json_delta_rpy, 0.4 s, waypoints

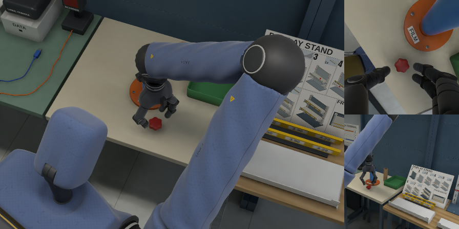R 507 98 68, 1 0 -100, 97 -24 0, 56, tips 0 -40 176, 15 38 178, -15 38 178. Camera -167 -453 1445, 44 31 -84, 62 -79 2

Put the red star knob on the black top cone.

{"arm": {"position": {"x": 0.6, "y": 3.4, "z": -23.6}, "rotation": {"roll": 0.1, "pitch": 0.1, "yaw": -4.4}, "thumb": {"thumb_x": 0.0, "thumb_y": 0.3, "thumb_z": -0.1}, "index": {"index_x": 0.0, "index_y": 0.0, "index_z": -0.1}, "middle": {"middle_x": 0.0, "middle_y": 0.1, "middle_z": -0.1}}}
